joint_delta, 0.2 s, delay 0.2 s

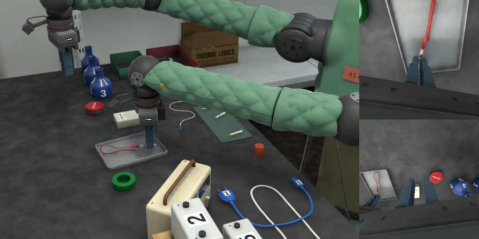R joints -12 100 25 93 100 -102 36, 622 -759 192, 0 0 -100, -48 -88 0, 20. L joints 92 -20 -86 67 90 -94 -148, 631 -484 34, 0 0 -100, -83 -56 0, 6. Torso joints 450. Camera 1475 85 693, -75 -42 -50, -48 87 -1

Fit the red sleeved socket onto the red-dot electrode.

R501499500501500499500500 L488501492503490509500494
